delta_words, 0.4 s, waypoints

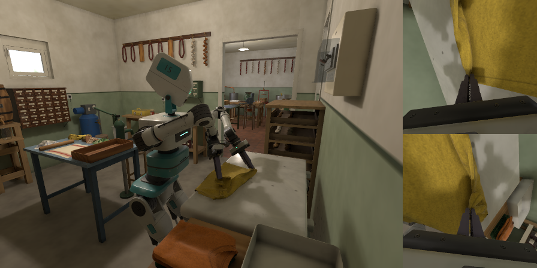R 94 486 985, 12 79 -60, 22 -61 -76, 4. L 309 506 1157, 49 78 -40, -61 63 49, 3. Base. Camera 1388, 0 24 97, 100 1 0

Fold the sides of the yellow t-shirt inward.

R left 5 down 16 away 4 tipnear 2 cw 6 tipright 2 open 2 L left 2 down 5 away 2 tipnear 2 tipright 2 close 3 B500500500
